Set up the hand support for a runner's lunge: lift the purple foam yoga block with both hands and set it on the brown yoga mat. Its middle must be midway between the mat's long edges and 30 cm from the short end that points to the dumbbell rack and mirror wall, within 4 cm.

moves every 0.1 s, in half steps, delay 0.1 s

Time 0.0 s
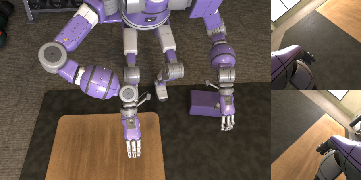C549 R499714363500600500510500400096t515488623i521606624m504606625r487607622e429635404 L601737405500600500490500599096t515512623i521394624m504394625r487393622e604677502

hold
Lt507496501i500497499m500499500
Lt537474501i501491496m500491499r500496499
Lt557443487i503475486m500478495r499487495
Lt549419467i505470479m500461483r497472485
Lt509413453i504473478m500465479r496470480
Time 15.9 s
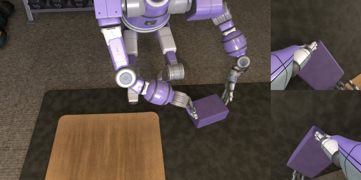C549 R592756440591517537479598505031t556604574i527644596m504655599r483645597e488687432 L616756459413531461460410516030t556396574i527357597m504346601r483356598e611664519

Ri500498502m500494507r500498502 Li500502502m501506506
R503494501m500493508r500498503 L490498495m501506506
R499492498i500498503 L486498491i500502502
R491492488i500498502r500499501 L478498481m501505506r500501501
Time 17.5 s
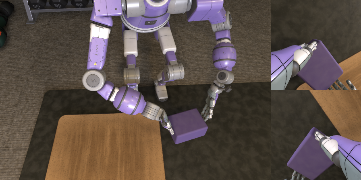C549 R554752412592523531476597498028t556604574i527641600m504652603r482645598e454680422 L577751427410528466466407512029t556396574i527357597m505346601r482355597e611672509

R407490454497502499500i500502496m501495506 L394492436505504507500
R409492458496502500500i499502496 L395492439i501502503m500507507
R405492459493504498500i499502496m501495506 L394492442503504507500
R402494463495504498500i499501496m500495505e440470512 L390492444503504507500
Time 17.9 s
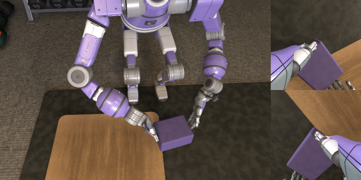C549 R534751403592526528474596495029t556604574i527642598m504653603r482645598e440674422 L557750414409528469468406510029t556396574i527358598m505347602r482355597e603682500

R403496464495502498500i500502495m501496504e447470512 L392494447505504507500i500499500m499506507
R402496467496502500500i500500498 L389496451504504505500i500499499m499506507
R398498468494504500500i500500501m501494506 L385498452504504505500i500499499
R399500472494504500500i500498504m501494507r500500499 L387498456505504507500i500501500e438524440
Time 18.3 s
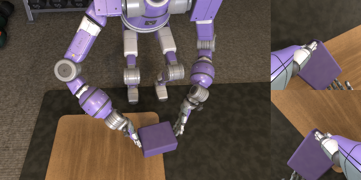C549 R512750395593529524472596491031t556604574i527644594m504654601r482645597e428668425 L536749404408526472470405508029t556396574i527357598m505347602r482355597e591690489

R398502475494504500500i500499502 L386498460505504507500i500499499m499506506e460516430
R398504479496504500500m501493507r500499500 L383500463505504507500e474510420
R397504484496502500500m500494506 L385504467504504505500i500499499e476506415
R397508488496502500500m500494507r500499501 L383508470504504505500e464502417
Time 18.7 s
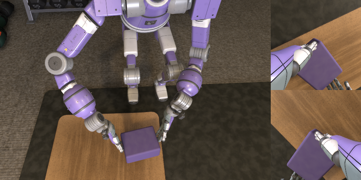C549 R490751389592533520469594488030t556604574i527644596m505654601r482645596e420663429 L513749396406525475473404505030t556396574i527356597m504346601r482355597e581694476

R396512493494504500500m500494507r500500501 L383510474505504507500e440500429
R398518496494504500500i500499501r500499502 L383514481505504507500i500500499m500507508e434496433
R402522501496502500500m501494506 L387518485504502505500e440488429
R415528507496502500500i500499502r500499501 L400526491504502505500e447482428
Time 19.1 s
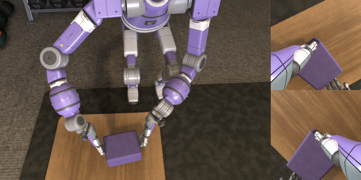C549 R468754386592536516466593484030t556604574i527644596m504654601r482645597e415660434 L490752391405524479475403502030t556396574i526356597m504346601r482355597e571694460

R426534509495502498500m501493507 L411530496502502506500i500500501e444478433
R450536510497502497500 L434532500501502504500m499508508e450480448
R465538509i501500500 L449532500501502504500e451480457
R482534509r500499501 L467532502e459480465
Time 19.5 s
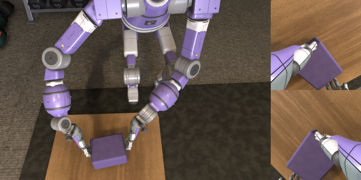C549 R451761387592538513465592482030t556604574i527644597m504654601r482645597e417664436 L473759390405524481476403501030t556396574i526356596m504346601r482355597e560690447

R492532507r500499502 L477528500m500508509e463480471
R500526506499500496500 L485522499m500509509e471484479
R505520502i500500499 L489516500i501501500e475488486
R508512503r500500501 L492508501e484494493
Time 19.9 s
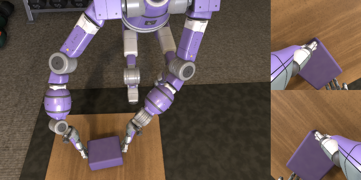C549 R447767388592538512464592482030t556604574i527644596m505654601r483645597e423669435 L469765390405524482476403500030t556396574i526356597m504346601r482355597e553686441

Ri499499501r499500500 Li500499499e493498498
R510502503m500494507r499500500 Li500499500
Rr500500499 Lm501508508
Rm500495505r500502497
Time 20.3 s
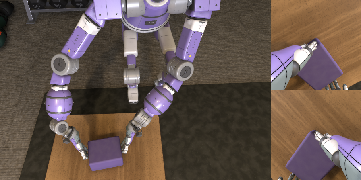C549 R446769389591539512464591481029t556604574i527644597m505652604r482644599e424670434 L469767390405525482474403500030t556396574i527356596m503347602r482355597e551685439

Rm500495505r500502498 Lm502509509
Rr500502498 L491494504
R505500502m499497503r500502497
R499500503r500502497 L498492505m502508509
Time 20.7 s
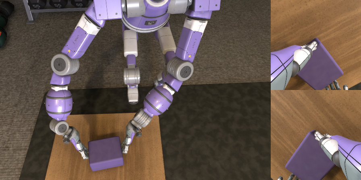C549 R447769388592538512464591481029t556604574i526643597m505651604r482645598e424671434 L469768390405527482473404499029t556396574i527356597m503347602r482355597e551685439

R489498500m499497502 L509492507e530510506
R476492499m499498502r500502498 L528494513m502508508e554514507
R465484498 L542490514m501506506e568518515
R464464495504500499500m500502498r500502497 L541474512501500504500m500499499
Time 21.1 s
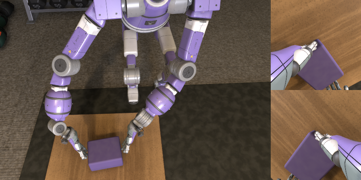C549 R443768388592537513465592481028t556604574i526643597m504649606r483645598e425671433 L473767391405524482476403500026t556396574i527356597m506354610r482355597e560687441

R467446491506500498500m500504496 L534452506503500501500m499493493
R469434491506498498500r500499500 L527434503502500499500m499493492
R470428488507498497500r500499501 L524428501504500499500m499495494
R471422485507500497500 L520420501504500499500
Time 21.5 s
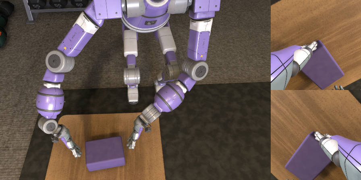C549 R437759387592536514466593484029t556604574i526643597m504653603r483646596e419665434 L479758392405524482476403499028t556396574i527356597m505349605r482355597e571689443

R471422485507500497500 L520418501503500497500e549494498
R474430488507498497500 L515426501e539492491
R481444490506498498500 L511442500502500499500
R488460492504500499500 L506460500
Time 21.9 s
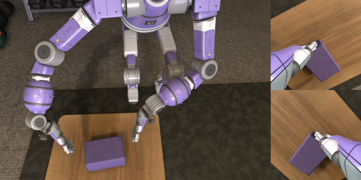C549 R431743384593534516468594489030t556604574i526643597m504653602r483645597e411655435 L483742393405527482473404496029t556396574i527356597m504347602r482355597e580688443

R493476494 L504476500502500499500
L502490499
hold
R500500500
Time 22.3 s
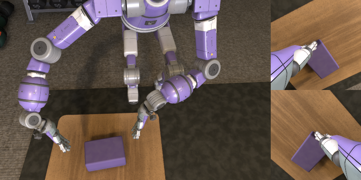C549 R429737383593533517468594491030t556604574i526643597m504653602r483645597e409652435 L484736393406528482473404495029t556396574i527356597m504347602r482355597e583688443

hold
hold
hold
hold
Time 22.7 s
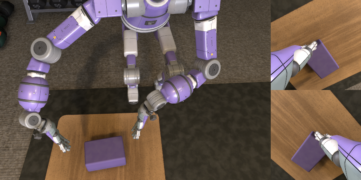C549 R429737383593533517468594491030t556604574i526643597m504653602r483645597e409652435 L484736393406528482473404495029t556396574i527356597m504347602r482355597e583688443

hold
hold
hold
hold
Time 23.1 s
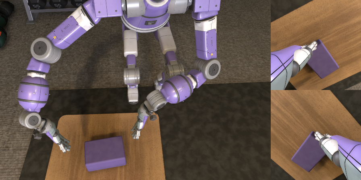C549 R429737383593533517468594491030t556604574i526643597m504653602r483645597e409652435 L484736393406528482473404495029t556396574i527356597m504347602r482355597e583688443

done
